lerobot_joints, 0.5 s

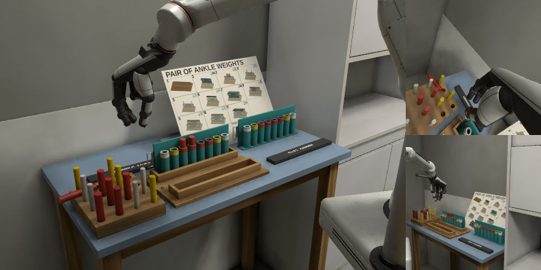R joints -58 21 88 -21 40 5, 431 598 1011, 1 0 -100, 65 76 1, 21, tips 21 45 177, 34 87 178, 9 88 178, -14 57 92, -30 56 83. Torso joints 463. Base. Camera -548 593 1357, 91 -16 -38, -18 -98 -1
{"j1.pos": -58.3, "j2.pos": 21.1, "j3.pos": 88.0, "j4.pos": -20.6, "j5.pos": 39.7, "j6.pos": 5.4, "grip.pos": 15, "thumb_x.pos": 21.0, "thumb_y.pos": 45.4, "thumb_z.pos": 176.7, "index_x.pos": 34.2, "index_y.pos": 86.7, "index_z.pos": 178.4, "middle_x.pos": 8.7, "middle_y.pos": 88.0, "middle_z.pos": 178.1, "ring_x.pos": -13.9, "ring_y.pos": 57.2, "ring_z.pos": 92.3, "little_x.pos": -29.9, "little_y.pos": 55.6, "little_z.pos": 83.0, "t1.pos": 462.9, "forward.pos": 0.0, "left.pos": 0.0, "turn_left.pos": 0.0}

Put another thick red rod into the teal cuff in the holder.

{"j1.pos": -66.0, "j2.pos": 29.4, "j3.pos": 82.4, "j4.pos": -28.5, "j5.pos": 38.8, "j6.pos": 19.2, "grip.pos": 17, "thumb_x.pos": 21.1, "thumb_y.pos": 43.8, "thumb_z.pos": 177.0, "index_x.pos": 34.5, "index_y.pos": 88.1, "index_z.pos": 178.6, "middle_x.pos": 8.6, "middle_y.pos": 89.1, "middle_z.pos": 178.3, "ring_x.pos": -13.9, "ring_y.pos": 57.2, "ring_z.pos": 93.6, "little_x.pos": -29.9, "little_y.pos": 55.6, "little_z.pos": 85.0, "t1.pos": 462.9, "forward.pos": -0.1, "left.pos": -0.1, "turn_left.pos": 0.0}
